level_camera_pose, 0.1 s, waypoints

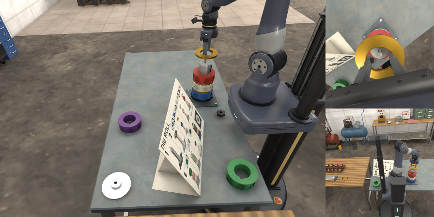R 205 507 1032, 0 100 -1, 41 1 91, 45. Base. Camera 815, -2 65 76, 100 4 0
R551627508500600499541501591045 B500500500

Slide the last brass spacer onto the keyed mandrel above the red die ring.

R551634508501600499541500591066 B500501500
